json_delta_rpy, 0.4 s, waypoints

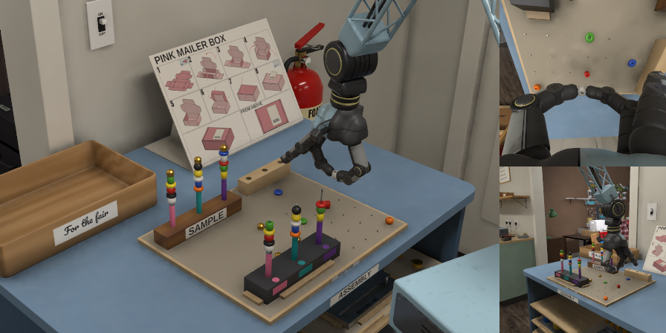R 713 -47 104, 7 2 -100, 95 31 7, 11, tips 0 -20 158, 30 115 165, 0 15 160, -30 115 165. Camera -453 796 919, 77 -42 -49, -47 -88 1

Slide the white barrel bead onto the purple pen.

{"arm": {"position": {"x": -61.0, "y": 57.9, "z": 73.7}, "rotation": {"roll": 0.1, "pitch": 0.5, "yaw": 0.0}, "grip": 0.00, "thumb": {"thumb_x": 0.0, "thumb_y": 2.0, "thumb_z": -0.7}, "index": {"index_x": 0.0, "index_y": 2.0, "index_z": -2.4}, "middle": {"middle_x": 0.0, "middle_y": -3.5, "middle_z": -1.3}, "ring": {"ring_x": 0.0, "ring_y": 1.7, "ring_z": -1.6}}}
